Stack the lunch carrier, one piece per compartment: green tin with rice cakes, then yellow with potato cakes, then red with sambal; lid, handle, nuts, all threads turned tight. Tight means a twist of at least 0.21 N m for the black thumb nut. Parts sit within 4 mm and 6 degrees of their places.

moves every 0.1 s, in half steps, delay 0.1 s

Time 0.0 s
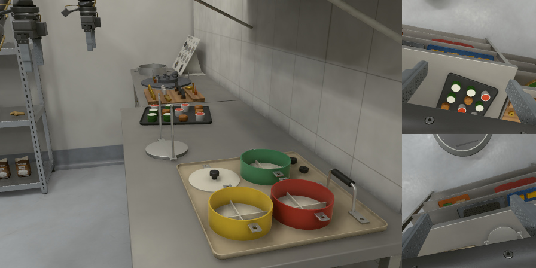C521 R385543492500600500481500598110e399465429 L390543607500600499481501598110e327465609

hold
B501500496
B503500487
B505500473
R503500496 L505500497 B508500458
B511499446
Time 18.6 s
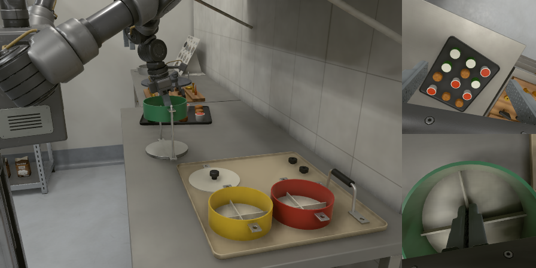C521 R476589534523597508534500406002e478492477 L427543619500600499461501592110e364465607

R500566500
R501576502502500499500
R498582501
R497582499e507556523
R499570498
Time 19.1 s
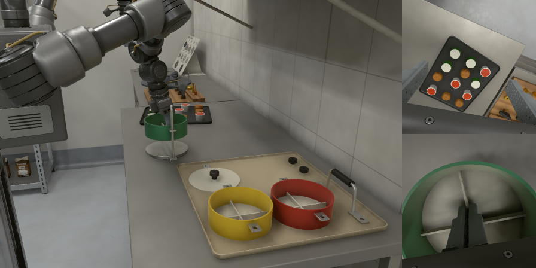C521 R476607534523597508533500406002e481504481 L427543619500600499461501592110e364465607

R499556498e510550511
R499538498e513544503
R501526497500500500513e513536498
R500512500e506520499
R500502500
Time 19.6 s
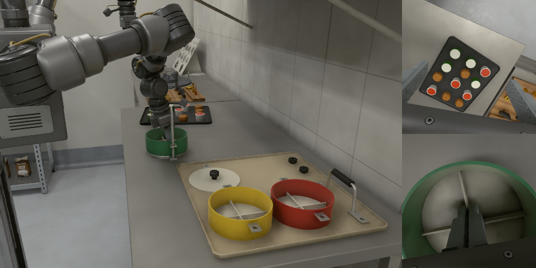C521 R476619534523597508533500406003e484516484 L427543619500600499461501592110e364465607

hold
hold
hold
R498480496 L495522491500500500460
R491458491500502500500 L489546483500500500460
R476436474500504500500 L480576474500502500460
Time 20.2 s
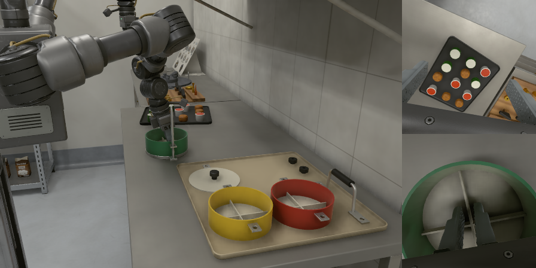C521 R476618533523597508534500406015e484516483 L427545618500600499461501592109e364466608

R462426456500506500500 L478594469500502500460
R459420445500508500500 L475606463500502500500
R465418439500510500500 L477604463
R476418434498510501500e495424455 L477600464499502498500
R486416433498508501500 L479590468
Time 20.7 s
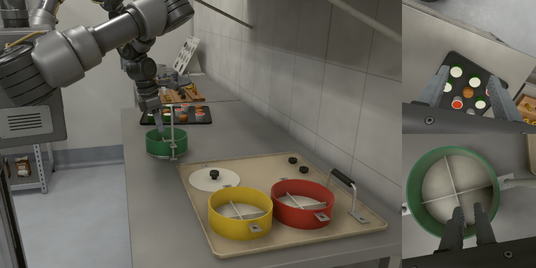C521 R468600523524597508528501404015e484501476 L421568610500600500462500593055e363476617

R493416432498508501500 L483566475
R499416431498510501500e493428428 L487544484
R505416430498510501500e478412417 L495520491
R507416429498510501500e474414408 L498506496500502500500
R507416429500508500500e478428403
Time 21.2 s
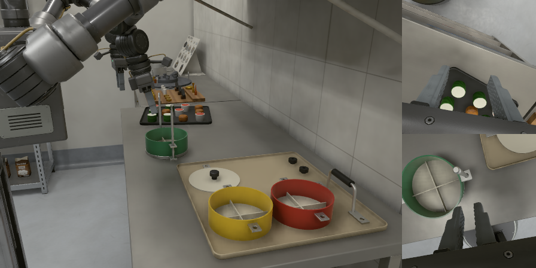C521 R467578506524597505521500402015e482481459 L417584605500600499463501593055e366484623

R510416430500508500500
R510424436498508501500
R511434443498508501500
R508448458498506501500
R506464472
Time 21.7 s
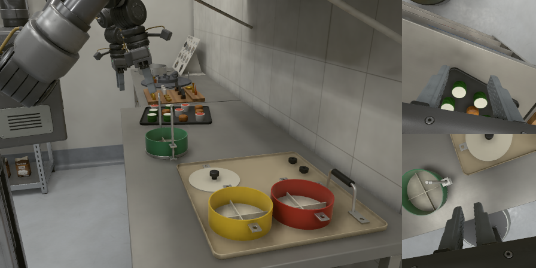C521 R469557488524597504513501401015e476466432 L417584605500600499463501593055e366484623

R502482486500502500500
R502494495500502500500
hold
hold
hold
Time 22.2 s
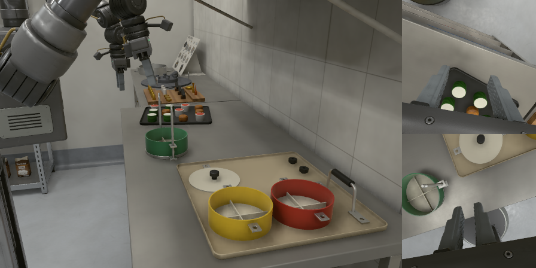C521 R470554485524597503512500401015e476465429 L417584605500600499463501593055e366483623

hold
L498500501
L498498505
L496496509501500497500
L494494514
L491494518500502496500
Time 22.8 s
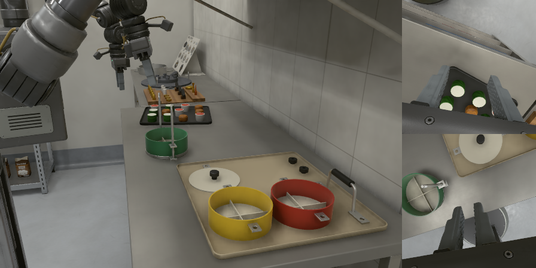C521 R470554485524597503512500401015e476465429 L417583606501600500463501593055e365484623

L490492521499502494500e467504501
L488492522499502494500e462502499
L488492524499502494500e460506500
R500500500 L486494525498504492500e453514504
L484494526498506492500e451516505
